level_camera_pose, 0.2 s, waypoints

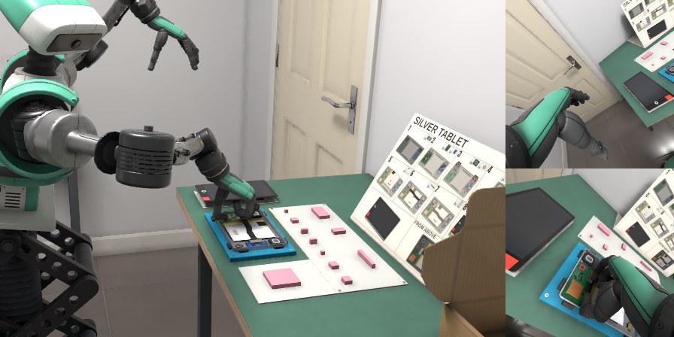R -22 630 1405, -8 100 -2, 95 8 29, 15, tips 17 25 107, 18 66 104, 7 44 74, -10 40 66, -21 39 59. L -202 327 1737, 0 100 0, -96 0 -29, 96, tips 15 12 123, 21 -106 124, 4 -106 125, -13 -107 122, -28 -104 102. Base. Camera 1494, 1 33 94, 100 -3 0
R494657601492600498595508529015t500500500i500500500m500500500r500500500l500500500 L449582684500600500404500471096t500500500i500500500m500500500r500500500l500500500 B500500500

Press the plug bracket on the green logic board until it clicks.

R494660601490599497595511529019i498507508 L450582684
